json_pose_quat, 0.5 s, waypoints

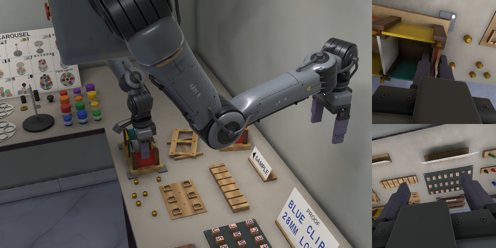R 546 -97 368, 0 0 -100, 0 -100 0, 94. L 131 348 75, 0 0 -100, 0 -100 0, 18. Base. Camera -82 -958 1035, 23 81 -54, 96 -29 -3
{"right": {"position": [0.546, -0.097, 0.368], "rotation": [0.000, -1.000, 0.000, 0.000], "gripper": 0.094}, "left": {"position": [0.131, 0.348, 0.075], "rotation": [0.002, -1.000, 0.000, 0.001], "gripper": 0.018}, "base": [0.000, 0.000, 0.000]}

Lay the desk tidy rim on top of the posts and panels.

{"left": {"position": [0.142, 0.354, 0.107], "rotation": [0.001, -1.000, 0.011, 0.001], "gripper": 0.028}}
